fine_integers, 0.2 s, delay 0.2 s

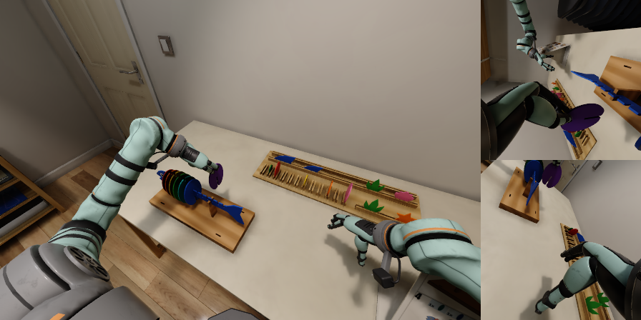R 421 -60 913, 0 0 -100, 64 77 0, 81, tips 13 -11 103, 18 88 105, 3 89 106. L 421 345 985, 50 -6 -86, 3 100 -5, 1, tips 13 -31 105, 18 -44 106, 4 -45 106. Base. Head 30 37. Camera 124 45 1394, 62 40 -67, 50 -87 -5
42088,-5963,91276,10651,29539,-24,8060,1270,-1068,10319,1791,8814,10458,300,8915,10567,42147,34525,98526,249,26107,-801,67,1268,-3129,10488,1775,-4430,10565,351,-4481,10572,0,0,0,5234,6469

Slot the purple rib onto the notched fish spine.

42079,-5953,91283,10658,29542,-14,8060,1262,-1058,10265,1790,8906,10448,307,8850,10559,36837,39370,99641,271,26166,-808,59,1363,-3663,10283,1743,-4074,10413,367,-4257,10410,-9,7,1,5229,6469
